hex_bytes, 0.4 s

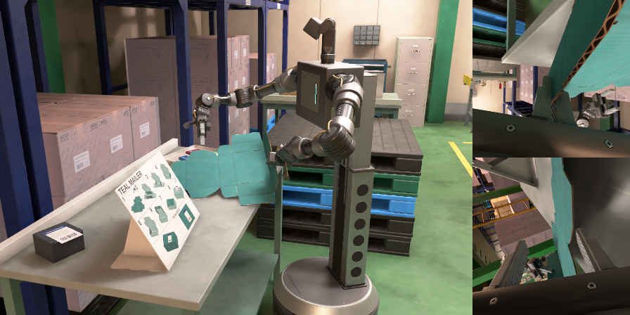R -176 561 2142, 9 41 -91, -6 91 40, 64. L 159 619 1885, -23 49 84, -97 -19 -16, 3. Base. Camera 1589, 0 30 95, 100 1 0

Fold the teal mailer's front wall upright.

8089328A389481090F6A2800800800800800800FF9800800800
